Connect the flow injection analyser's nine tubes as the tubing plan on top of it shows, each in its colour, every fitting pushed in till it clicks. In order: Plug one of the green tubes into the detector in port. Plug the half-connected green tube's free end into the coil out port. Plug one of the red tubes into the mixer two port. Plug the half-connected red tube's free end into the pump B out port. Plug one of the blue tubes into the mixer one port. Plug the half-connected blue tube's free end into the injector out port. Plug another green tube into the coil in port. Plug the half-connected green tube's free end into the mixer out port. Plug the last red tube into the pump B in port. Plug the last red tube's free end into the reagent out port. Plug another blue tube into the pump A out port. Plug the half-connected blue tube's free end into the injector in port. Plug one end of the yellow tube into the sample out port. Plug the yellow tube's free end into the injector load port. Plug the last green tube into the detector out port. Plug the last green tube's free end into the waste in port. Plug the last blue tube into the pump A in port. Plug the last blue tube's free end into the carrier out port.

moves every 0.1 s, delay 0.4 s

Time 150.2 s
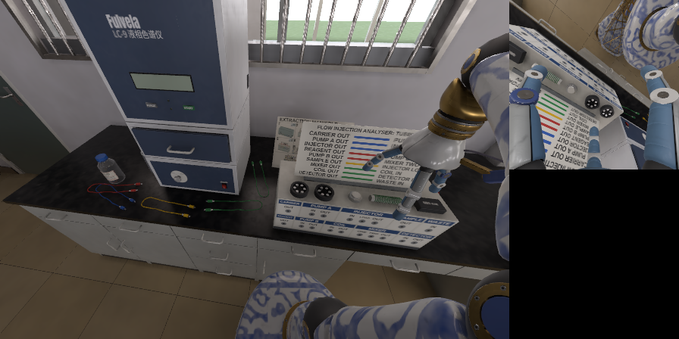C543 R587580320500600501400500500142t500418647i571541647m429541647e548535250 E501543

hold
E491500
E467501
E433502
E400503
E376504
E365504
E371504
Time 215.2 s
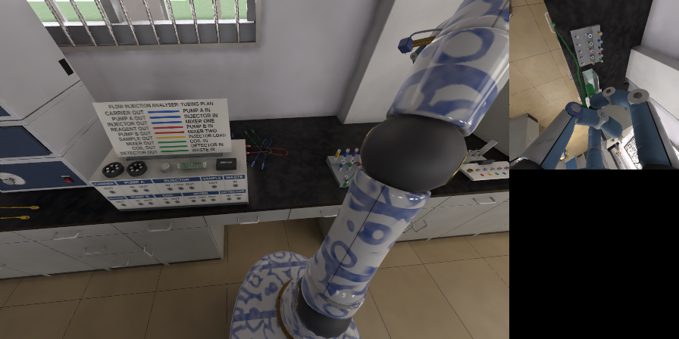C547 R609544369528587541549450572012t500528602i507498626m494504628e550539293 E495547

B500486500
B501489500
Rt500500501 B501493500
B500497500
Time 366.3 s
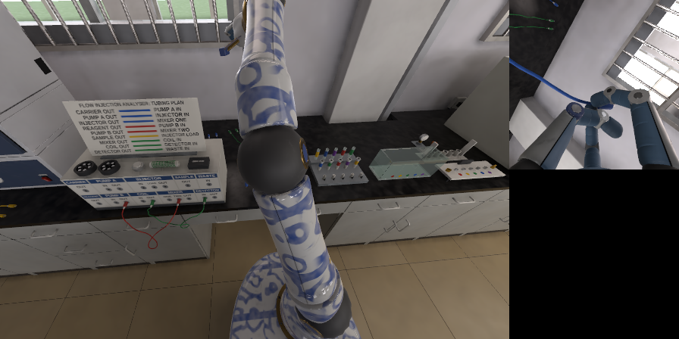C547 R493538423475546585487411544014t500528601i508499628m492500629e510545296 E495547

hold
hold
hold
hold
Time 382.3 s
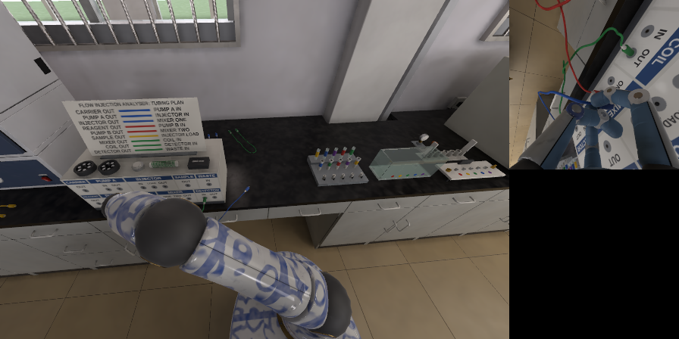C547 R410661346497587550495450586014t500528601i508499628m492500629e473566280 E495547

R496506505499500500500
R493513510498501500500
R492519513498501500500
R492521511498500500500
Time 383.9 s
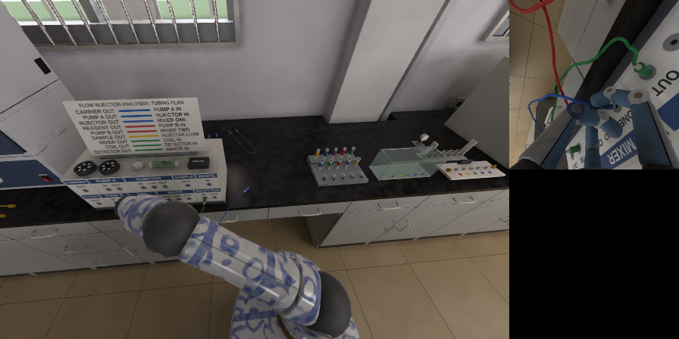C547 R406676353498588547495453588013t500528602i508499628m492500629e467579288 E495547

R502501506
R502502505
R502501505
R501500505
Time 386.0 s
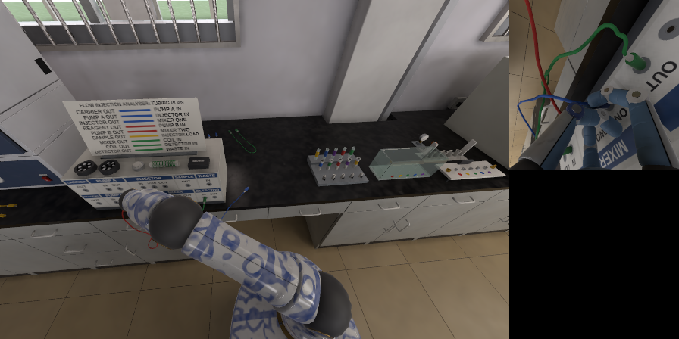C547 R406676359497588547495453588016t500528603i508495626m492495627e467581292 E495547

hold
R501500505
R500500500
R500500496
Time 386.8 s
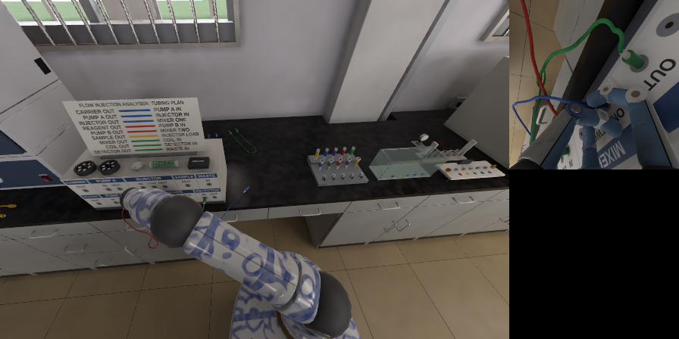C547 R406676360497588547495452588016t500528603i508493625m492494626e467582293 E495547

hold
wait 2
R499499498
hold
R499500498
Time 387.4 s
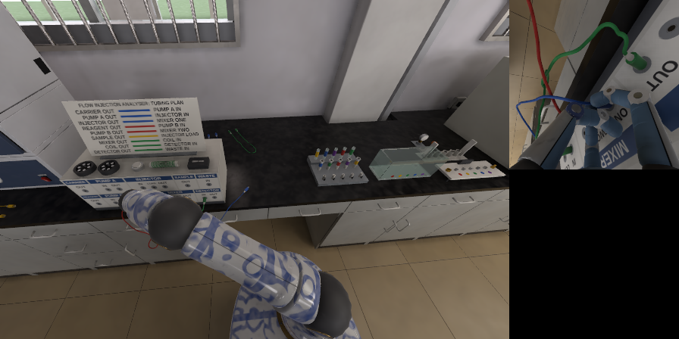C547 R406676358498588547495453588014t500529602i508499628m492499629e467581291 E495547

hold
hold
Rt500500498i489500493m510499494
Ri514508507m487507506
Ri514512510m486511510
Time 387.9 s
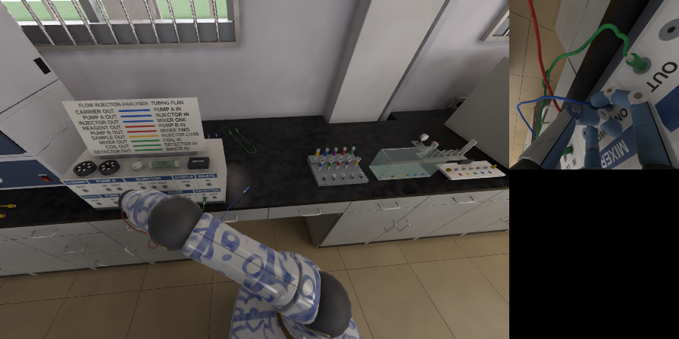C547 R406676358498588547495453588013t500528603i508499628m492500629e467581291 E495547

Ri514513509m486513509
Rt500500502i503504506m496505506
Ri497498504m505498503
Ri496497503m508495502
Ri499499504m507493502
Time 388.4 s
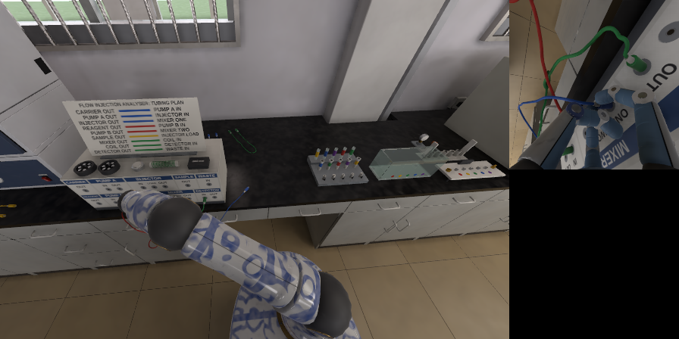C547 R406676358497588547495453588025t500528601i516506634m484506634e467581291 E495547

Ri500500504m504497503
Ri499500503m498501504
Rm497503503
Ri498500501
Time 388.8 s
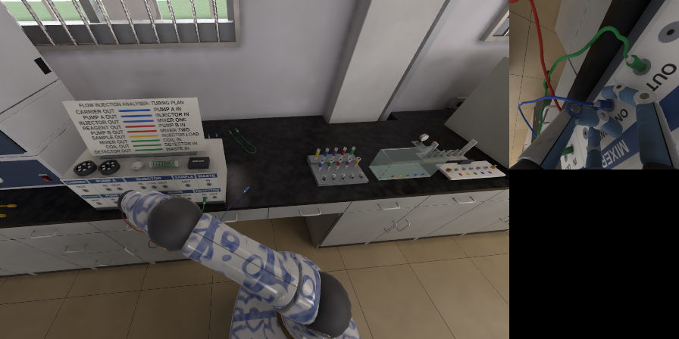C547 R406676358498588547495453588029t500529602i518509641m483509641e467581291 E495547

Ri499500501
Ri499500501m500501501
hold
R501499500
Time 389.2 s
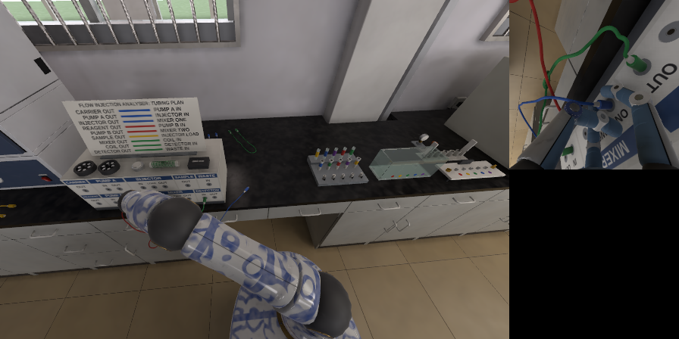C547 R406676358497588547495453588028t500529603i518509645m484508645e467581291 E495547

R501499501
hold
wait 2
R500493498
R500486497
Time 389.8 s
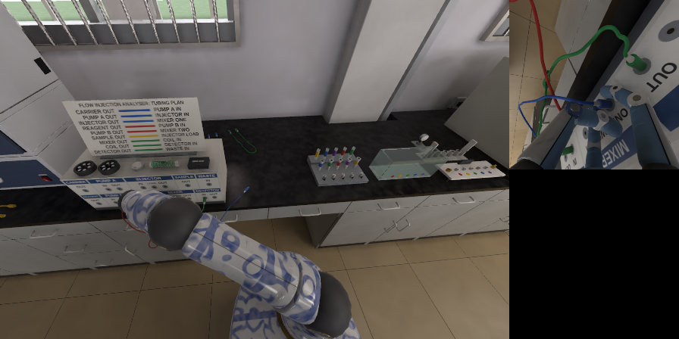C547 R406676358497588547495453588028t500529602i517509646m484510646e467581291 E495547

R501482494
R501481492
R500478491
R501479490
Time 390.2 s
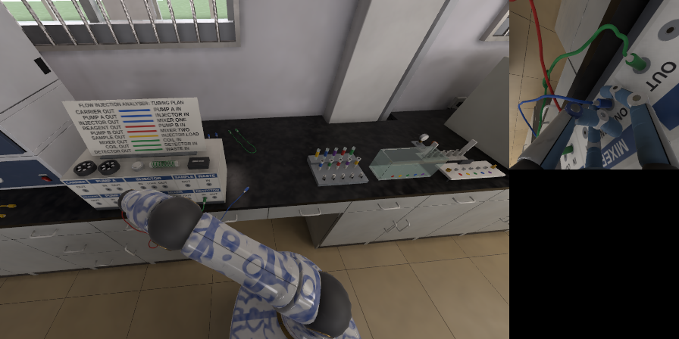C547 R406676358498588547495453588028t500528603i517509646m484510646e468580291 E495547

R501487493
hold
hold
hold
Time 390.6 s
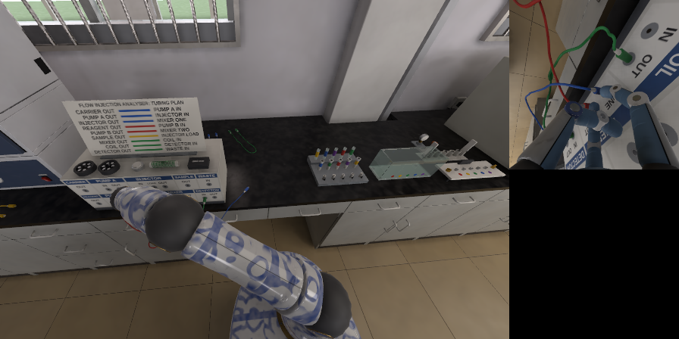C547 R406667355497588547495453588028t500529603i517509646m484510646e470575288 E495547

R503493496t500488515i486492486m514492486
R509487492500501500500t500467528i491495486m509495486
R524487493t500461525i499500489m500500489
R539493498499502500500t500471515i508505497m491505497
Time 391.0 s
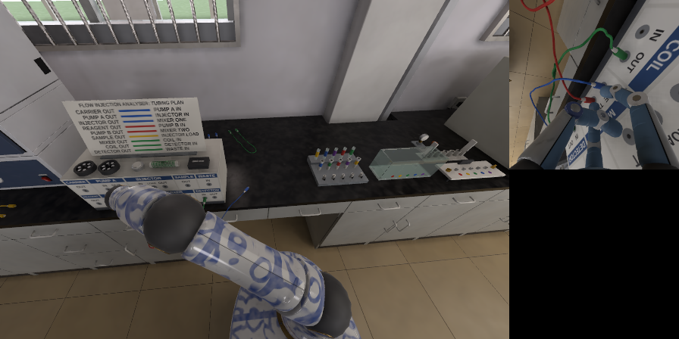C547 R406664353497588547495453588028t500528603i517509646m484510646e471572287 E495547

R550496500t500481507
R553497500500502500500t500489503
R555496500500502499500t500494502
R555496501500502499500t500497502
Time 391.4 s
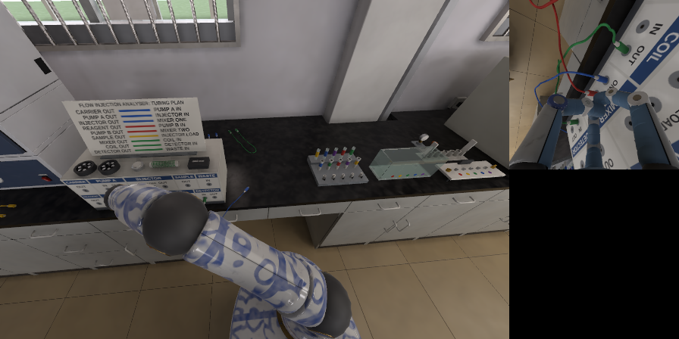C547 R411660351498588547496453588001t500504623i510504634m490504634e474567284 E495547

R555498502500502499500t500499500
R553499503500503499500
R549501505500503499500
R544504509501503499500
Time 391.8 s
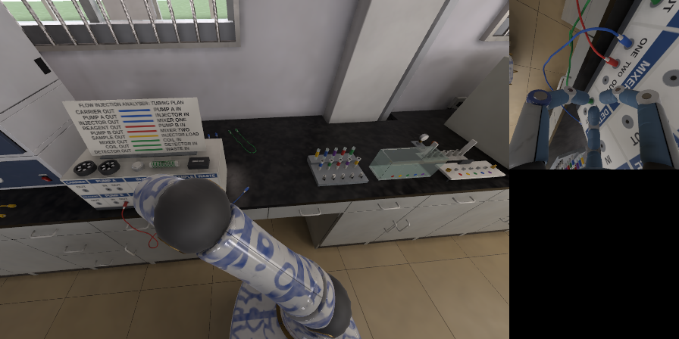C547 R433658351498588547498453588019t500483632i515508633m485509633e485554281 E495547

R542506512501504499500
R541507513501504499500
R540508514502504499500
R540508515502504500500
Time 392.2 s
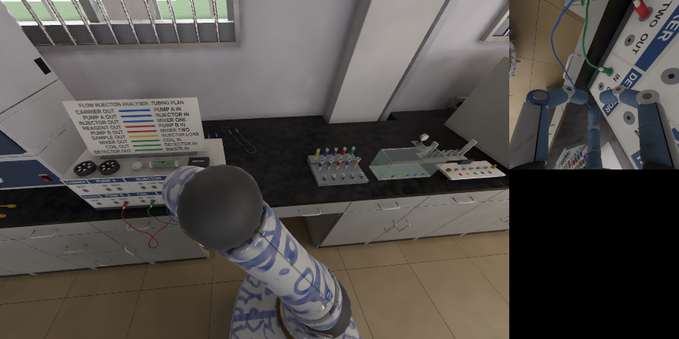C547 R453658352499588548500452588020t500482633i515509633m484509633e495547280 E495547

R540508515502504500500
R540509515502504499500
R531510516502503499500
R523511519502503500500
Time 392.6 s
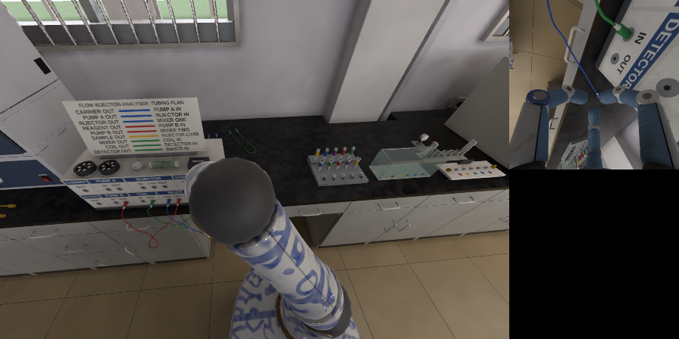C547 R473661358503587549505450587020t500482632i515509633m484509633e497546281 E495547

R515512521502502500500
R506513522502502499500
R499515524502502499500
R495516526502501500500
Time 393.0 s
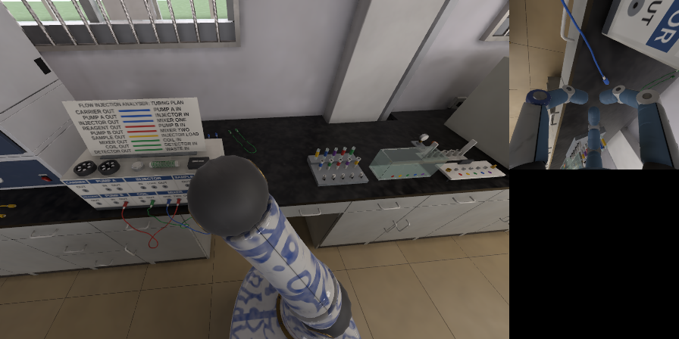C547 R489665365506586552509448585020t500482632i515509633m484509633e495548284 E495547

R494514525502501500500
R494512521
R496507513
R499502504501500501500
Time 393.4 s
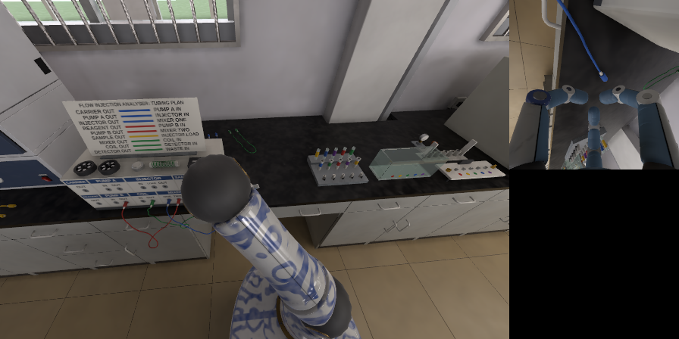C547 R493670373508584553511446584020t500482632i515509633m484509633e489555292 E495547

R500500500
hold
Rt500506504
Rt500512504
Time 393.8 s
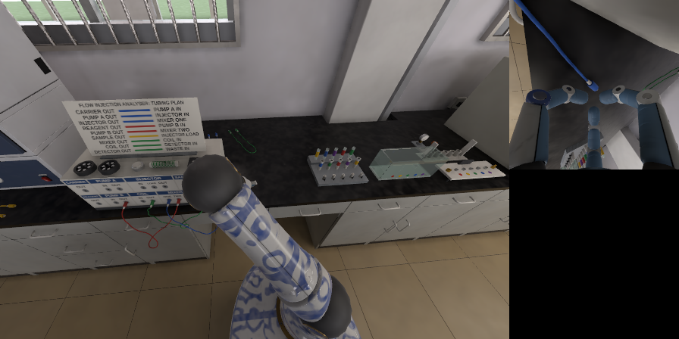C547 R490677384509583555512445582020t500482632i515509633m484509633e486561299 E495547

Rt500518495
Rt500523485
Rt500522484
Rt500520481
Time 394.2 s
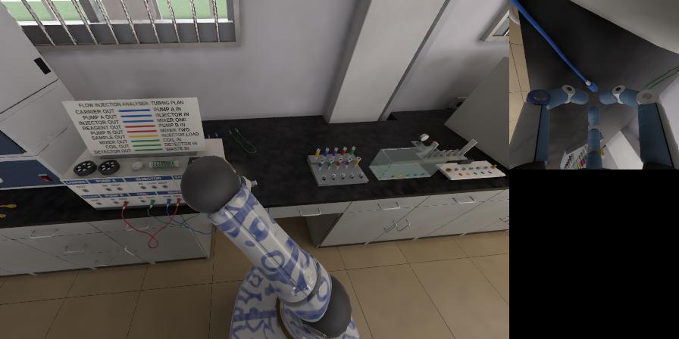C547 R490677384508583555513444582019t500483634i515509633m484509633e485561298 E495547

Rt500517481
Rt500513484
hold
hold
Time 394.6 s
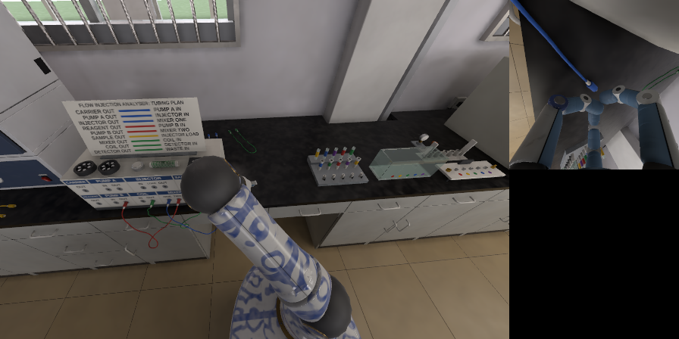C547 R490677384508583555513444582014t500509623i515509633m484509633e485561298 E495547

R500507501500497500500t500501499
R500516502500495500500
R500521502500496499500
R500521501500497500500
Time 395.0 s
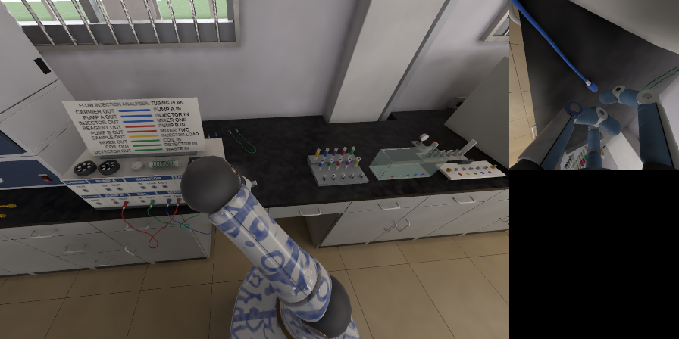C547 R490677384508583555513444582026t500528603i515509633m484509633e485561298 E495547

R500516500t500500499
R500512500
R499506500
R498502500
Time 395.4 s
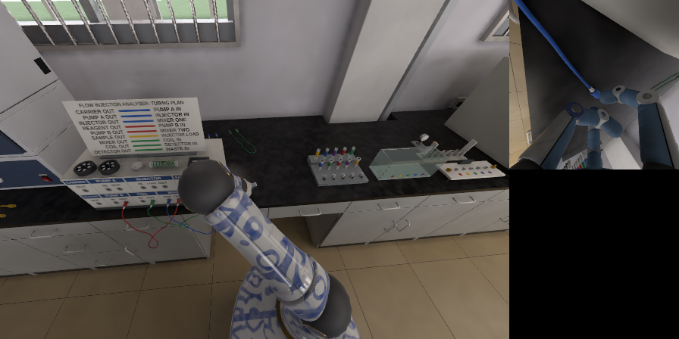C547 R490682384506583555508444583026t500528602i515509633m484509633e482566300 E495547

hold
Rt500500501
hold
Rt500500501
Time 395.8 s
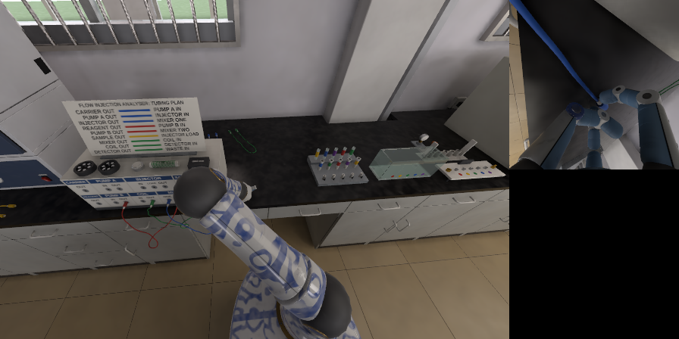C547 R490688384505583556508444583027t500529601i515509633m484509633e478571301 E495547

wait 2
Rt500500499i492495502m508495502
Rt500499498i486492489m514492489
Ri486492489m514492489
Ri486493488m514493488
Rt500500501i486496487m515496487
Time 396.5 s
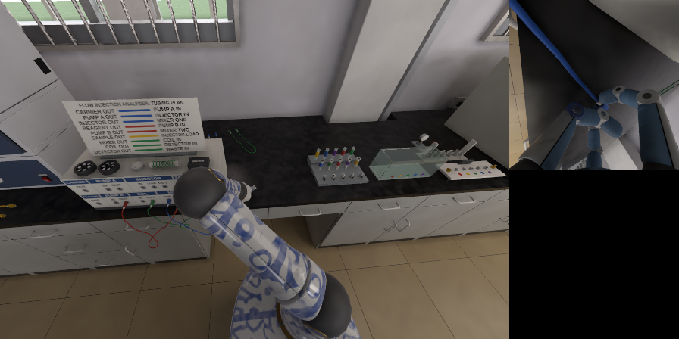C547 R489688384505583556508444583027t500529602i515509633m484509633e478571301 E495547

Ri485498487m516499487
Rt500501502
Ri485500489m515501489
hold
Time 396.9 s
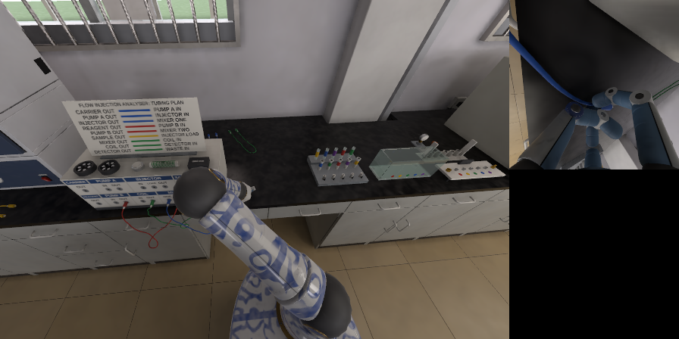C547 R489688384505583556508444583014t500528600i508502629m491501629e478571301 E495547

hold
R501490495498499500500
R502480488495499500500
R501474480492499501500
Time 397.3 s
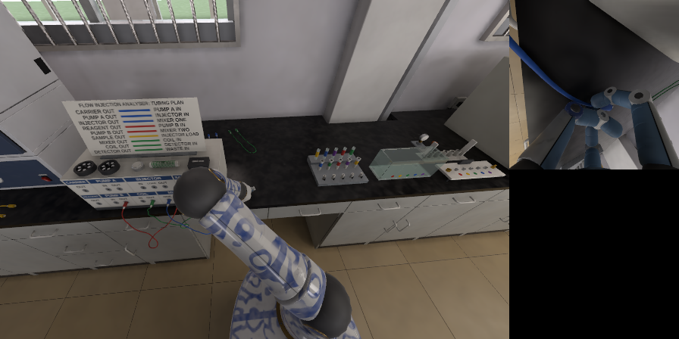C547 R489688384505583556508444583014t500528602i508500627m492500627e478571301 E495547

R498472474490498501500
R495470469489497501500
R494469467489496500500e561465500
R492470468489496500500e552473496
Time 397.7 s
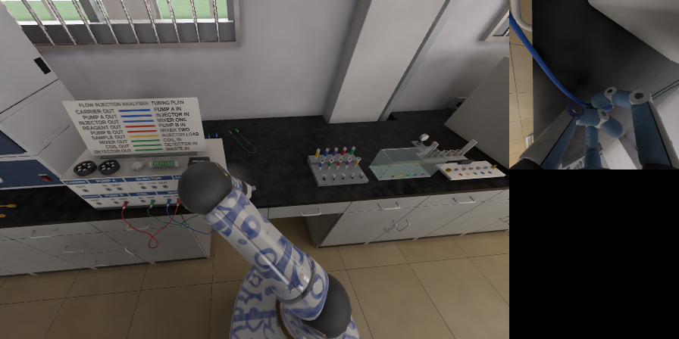C547 R490684382504585553507447584014t500529602i508500627m492500627e483565301 E495547

R488471470490497500500e538480490
R481474471492497501500
R475475474495497501500
R468476477498496500500
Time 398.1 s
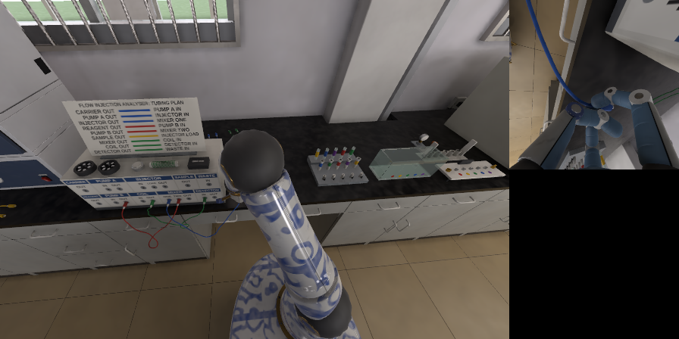C547 R488672369502591541504459591014t500529602i508500627m492500627e506549301 E495547

R462477480500496500500
R457478482501497500500
R456479485502497500500
R454481487503497500500
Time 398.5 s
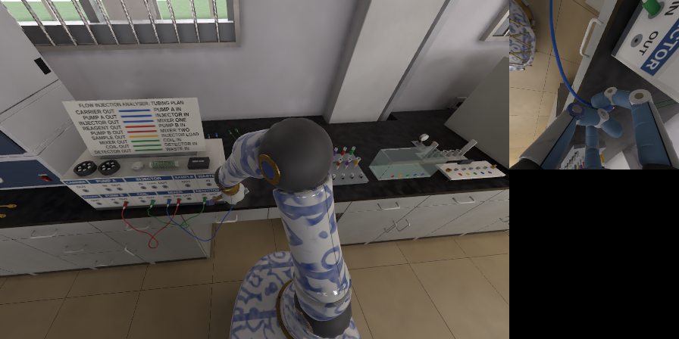C547 R481660357500595532500468595014t500529603i508500627m492500627e517542295 E495547

R453483489504498500500
R452487492504499501500
R451491496504499501500
R450494500504499500500
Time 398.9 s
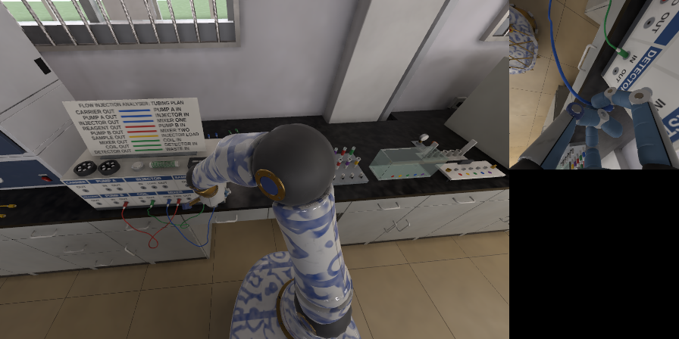C547 R464651349498594534495466594014t500529602i508500627m492500627e514541289 E495547

R449497503504500500500
R449499505504501501500
R450500506505501501500
R455503506504500501500
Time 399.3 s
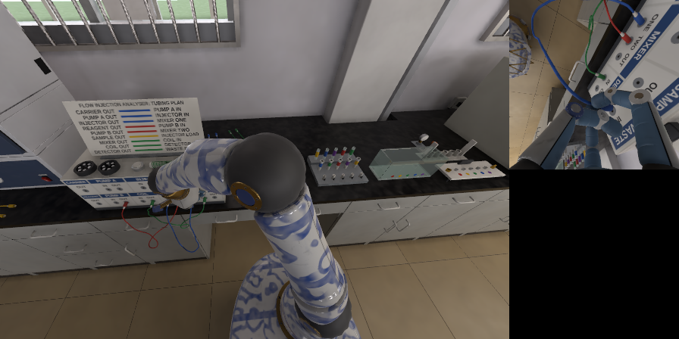C547 R446645346497592538493462592014t500529602i508500627m492500627e506544289 E495547

R464506507503500501500
R476511509503500501500
R487515510
R495517510
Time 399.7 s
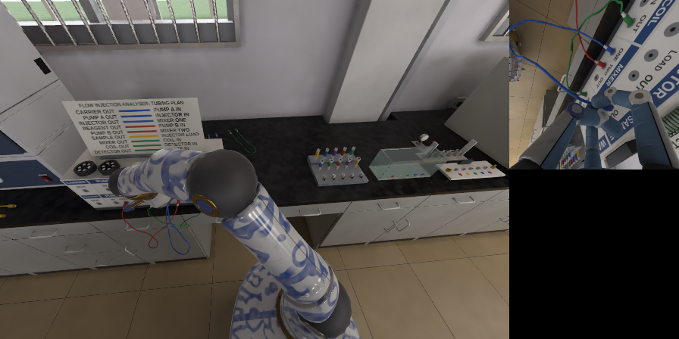C547 R421644347498590544494456590014t500529602i508500627m492500627e491554292 E495547

R499515509
R500509505
R500503502
hold
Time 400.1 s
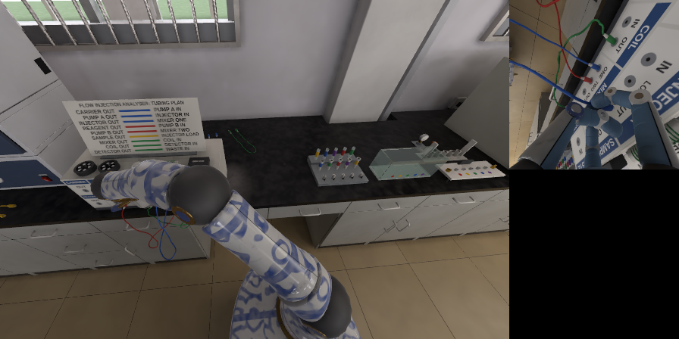C547 R410647350498589546495454588014t500529602i508500627m492500627e481563294 E495547

hold
hold
hold
hold
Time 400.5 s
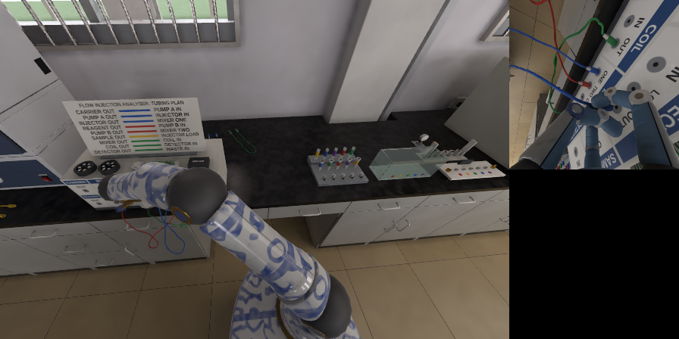C547 R409652353498588547495453588014t500529603i508500627m492500627e480565296 E495547

hold
hold
R500499503
R501500505
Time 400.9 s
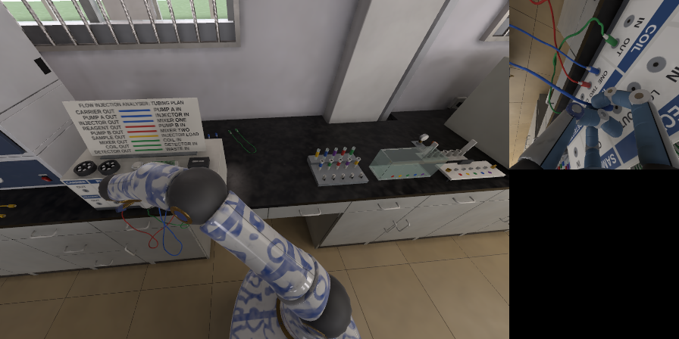C547 R409652353498588547495453588014t500529602i508500627m492500627e480565296 E495547

R501501506
R501501506
R502501506
R502501506
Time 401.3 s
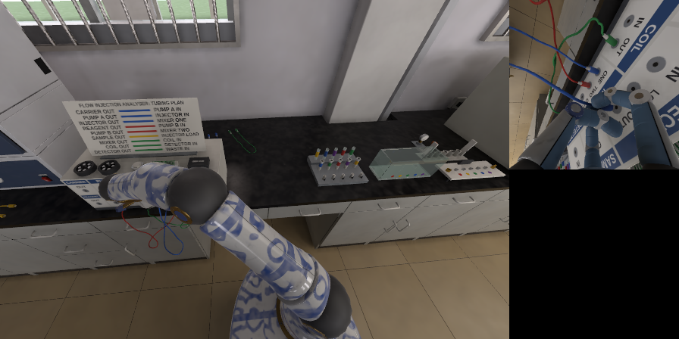C547 R409652354498588547495453588014t500529603i508500627m492500627e480565296 E495547

R501501505
R500500505
R500498505
R501496505
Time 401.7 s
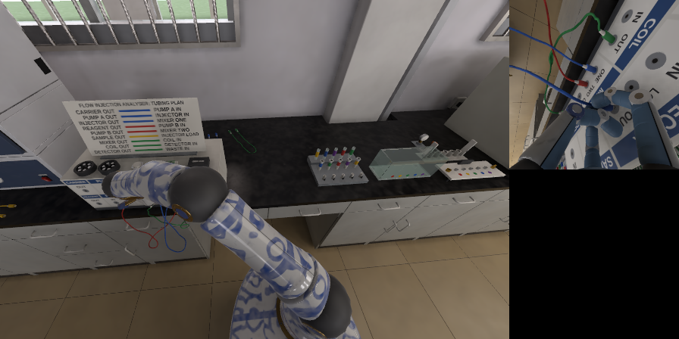C547 R410653356498588547495453588014t500529602i508500627m492500627e480566297 E495547

R501497506
R501498506
R501499506
hold
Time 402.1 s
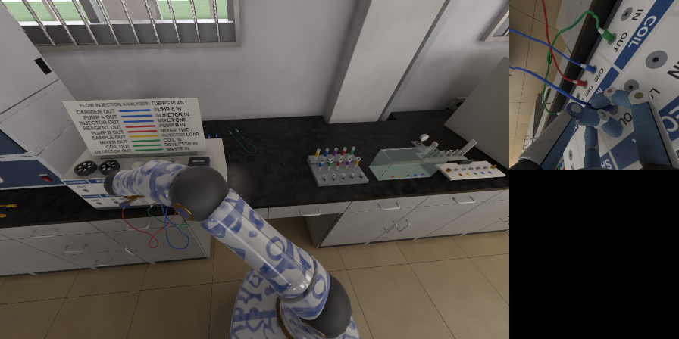C547 R410653358498588547495453588014t500529602i508499626m492499626e480567298 E495547

hold
hold
hold
hold
